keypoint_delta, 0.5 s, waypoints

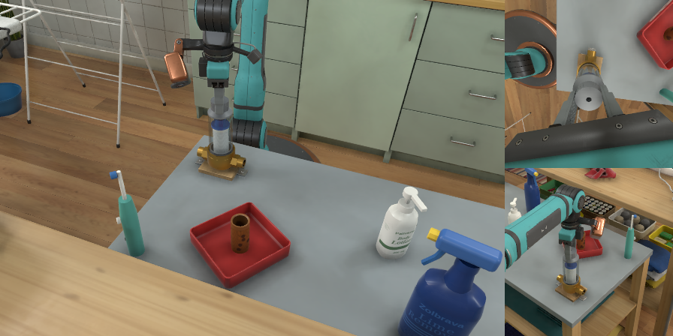R -67 513 881, -1 100 0, 2 0 -100, 42. Camera 713, 2 63 78, 100 -2 0

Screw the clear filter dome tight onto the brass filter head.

R501500499517500490482500511
